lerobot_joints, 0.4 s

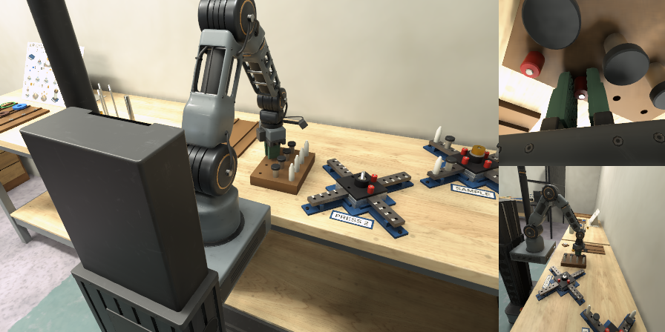R joints 0 22 124 0 35 44, 429 -1 911, 0 0 -100, -70 -72 0, 15. Torso joints 515. Base. Camera -430 -374 1465, 74 40 -54, 45 -89 -5
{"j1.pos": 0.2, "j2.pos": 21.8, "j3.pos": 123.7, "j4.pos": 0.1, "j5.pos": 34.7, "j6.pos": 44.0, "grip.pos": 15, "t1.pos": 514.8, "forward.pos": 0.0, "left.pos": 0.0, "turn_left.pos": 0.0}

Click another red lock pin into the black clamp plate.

{"j1.pos": 0.2, "j2.pos": 18.3, "j3.pos": 123.3, "j4.pos": 0.1, "j5.pos": 38.7, "j6.pos": 44.0, "grip.pos": 9, "t1.pos": 514.9, "forward.pos": 0.0, "left.pos": 0.0, "turn_left.pos": 0.0}
